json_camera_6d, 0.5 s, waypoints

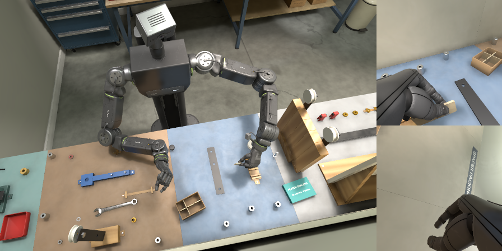R -120 266 898, -38 83 -42, 77 3 -64, 7, tips 12 25 104, 13 53 105, 5 37 62, -8 34 55, -18 32 50. L 246 178 1009, -54 34 77, -14 -94 32, 0, tips 12 -33 105, 14 -44 106, 5 -38 54, -8 -35 49, -18 -34 44. Base. Camera 1098, -5 -47 -88
{"right": {"position": [-0.120, 0.266, 0.898], "rotation": [0.513, 0.562, 0.649, 0.771, 0.032, -0.636], "gripper": 0.007, "thumb": [0.012, 0.025, 0.104], "index": [0.013, 0.053, 0.105], "middle": [0.005, 0.037, 0.062], "ring": [-0.008, 0.034, 0.055], "little": [-0.018, 0.032, 0.050]}, "left": {"position": [0.246, 0.178, 1.009], "rotation": [-0.830, -0.065, -0.554, -0.139, -0.938, 0.318], "gripper": 0.000, "thumb": [0.012, -0.033, 0.105], "index": [0.014, -0.044, 0.106], "middle": [0.005, -0.038, 0.054], "ring": [-0.008, -0.035, 0.049], "little": [-0.018, -0.034, 0.044]}, "base": [0.000, 0.000, 0.000]}

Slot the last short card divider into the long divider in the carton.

{"right": {"position": [-0.148, 0.189, 0.910], "rotation": [0.646, 0.515, 0.564, 0.762, -0.390, -0.517], "gripper": 0.007, "thumb": [0.013, 0.025, 0.104], "index": [0.012, 0.053, 0.105], "middle": [0.005, 0.036, 0.061], "ring": [-0.008, 0.034, 0.055], "little": [-0.017, 0.032, 0.049]}, "left": {"position": [0.122, 0.174, 0.985], "rotation": [-0.617, -0.031, -0.786, 0.007, -0.999, 0.034], "gripper": 0.000, "thumb": [0.014, -0.045, 0.102], "index": [0.015, -0.037, 0.103], "middle": [0.005, -0.037, 0.054], "ring": [-0.008, -0.035, 0.048], "little": [-0.018, -0.034, 0.044]}, "base": [0.000, 0.000, 0.000]}
